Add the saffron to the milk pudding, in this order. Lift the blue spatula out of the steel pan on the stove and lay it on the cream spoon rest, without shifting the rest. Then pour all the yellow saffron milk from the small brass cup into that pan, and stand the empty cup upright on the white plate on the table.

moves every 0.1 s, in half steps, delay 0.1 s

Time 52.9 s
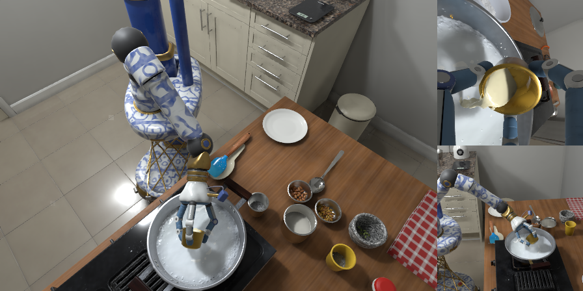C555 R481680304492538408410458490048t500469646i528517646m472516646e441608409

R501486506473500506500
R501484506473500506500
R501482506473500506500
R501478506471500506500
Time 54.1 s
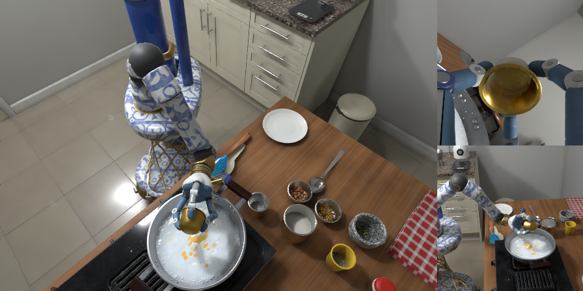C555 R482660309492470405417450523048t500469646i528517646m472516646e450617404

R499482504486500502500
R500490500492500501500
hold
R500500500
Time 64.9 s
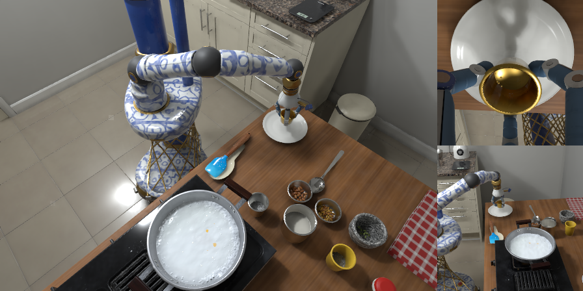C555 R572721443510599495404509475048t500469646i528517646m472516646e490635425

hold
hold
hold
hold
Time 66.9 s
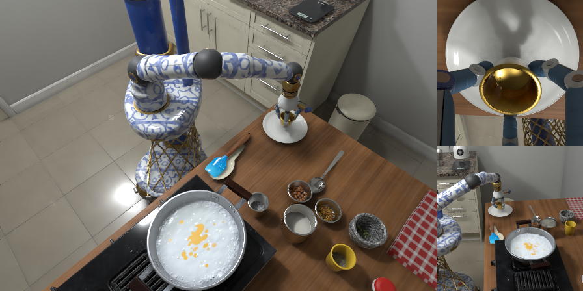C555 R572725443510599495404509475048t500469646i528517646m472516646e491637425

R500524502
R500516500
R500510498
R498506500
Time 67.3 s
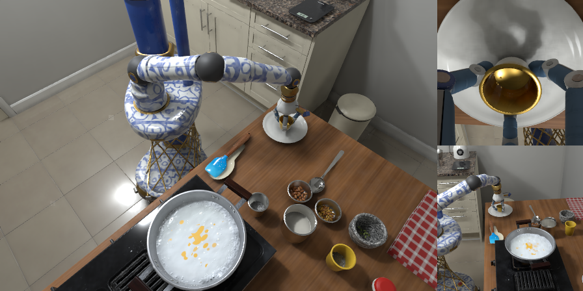C555 R572731444510599495404509475048t500469646i528517646m472516646e493639425

hold
R500502500
hold
Rt500511497i487492496m514492495
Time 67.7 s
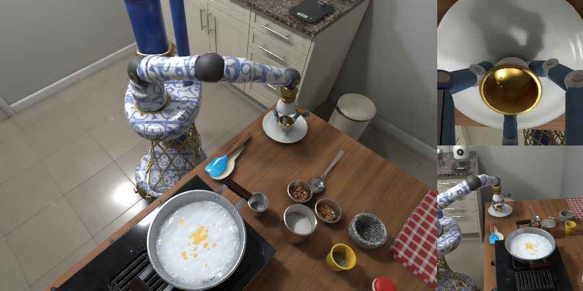C555 R572732444511599495404509475048t500470646i528517646m472517646e493640425

Rt500504499i495497499m505497499
Rt500499500i501500500m499500500
Rt500499500i501500500m499500500
Rt500498500i501501500m499501500
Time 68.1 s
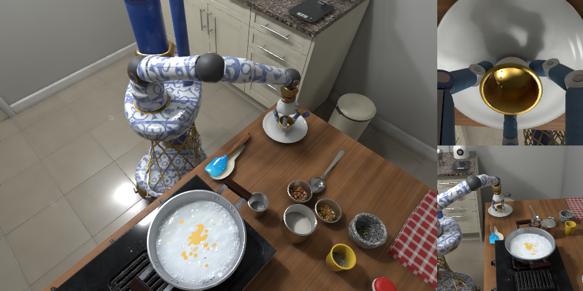C555 R572732444511599495404509475050t500469646i529517646m471517646e493640425

Rt500498500i501501500m498501500
Rt500494500i504503500m496503500
Rt500489500i509505500m491505500
Rt500488500i509505500m491505500
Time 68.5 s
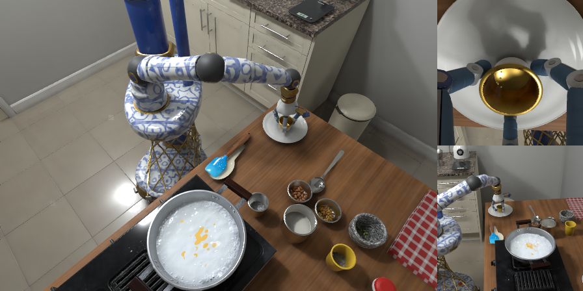C555 R572732444510599495404509475056t500465646i531519646m469518647e493640425

hold
Rm496502500
hold
R500498500t500498500i502501500m498501500
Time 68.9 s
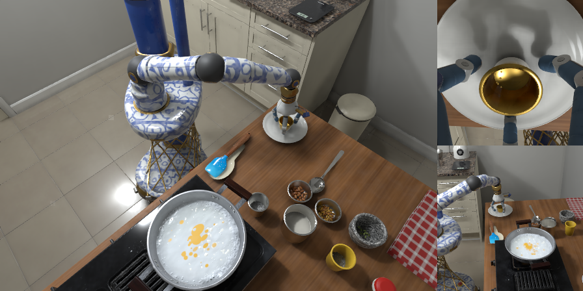C555 R572732444510599495404509475076t500454646i540523646m460523647e493640425

R500488500t500493500i507503500m493503500
R500474500t500489500i510505500m490505500
R500458500
R498444500500500498500i505503500
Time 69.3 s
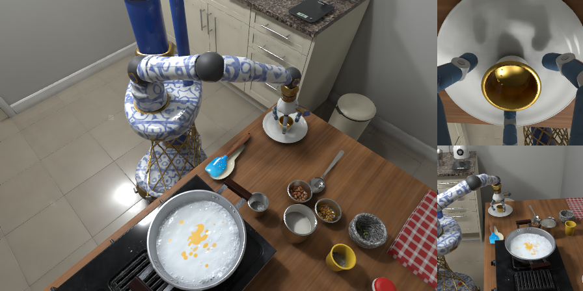C555 R572729444511599495404509475089t500447646i545526646m454526647e492639425

R494436501499500490500
R490434499497500480500
R486440500496500474500
R480448503496500470500
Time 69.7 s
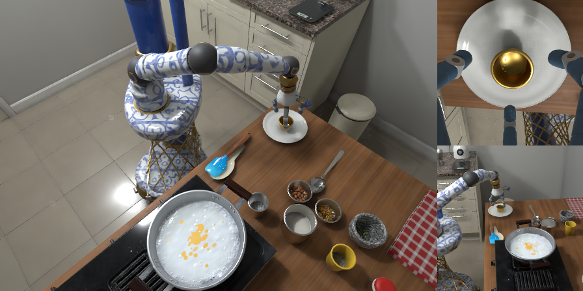C555 R571716444519598493405516474100t500442646i550529646m450529647e486629424

R476454503498500468500
R472458504498500468500
R472464504496500472500
R476470503497500478500
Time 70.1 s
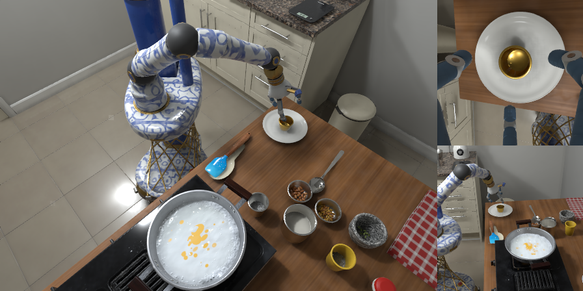C555 R566705444541591491411538474100t500442646i550529646m450529647e472613425

R480476503498500486500
R484480502499500492500
R490488501
hold
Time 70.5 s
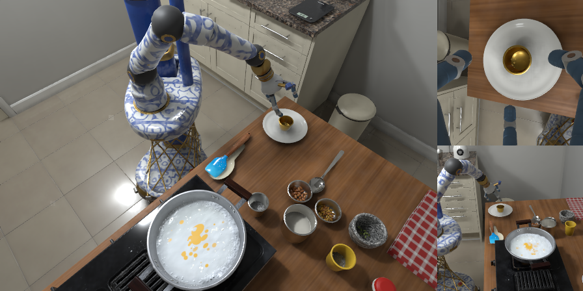C555 R562700445552585489417548473100t500442646i550529646m450529647e464604430

hold
hold
hold
hold
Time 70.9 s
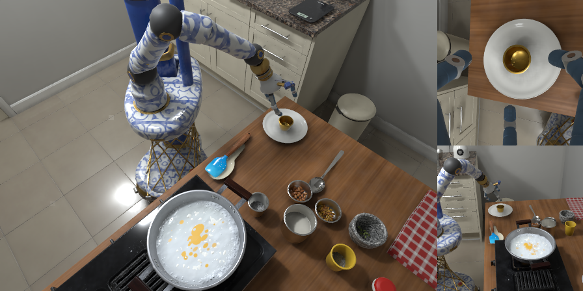C555 R562699445552585489417548473100t500442646i550529646m450529647e463604430

hold
hold
hold
hold
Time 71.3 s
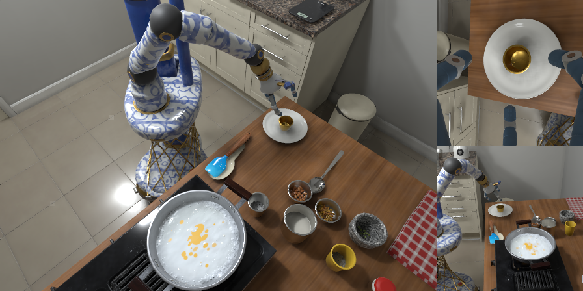C555 R562699445552585489417548473100t500442646i550529646m450529647e463604430

hold
hold
hold
hold
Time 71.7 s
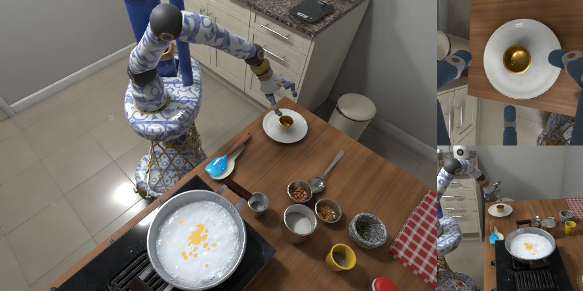C555 R562699445552585489417548473100t500442646i550529646m450529647e463604430

hold
hold
hold
hold
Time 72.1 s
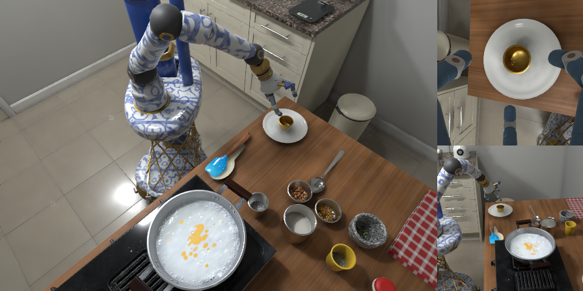C555 R562699445552585489417548473100t500442646i550529646m450529647e463604430

done
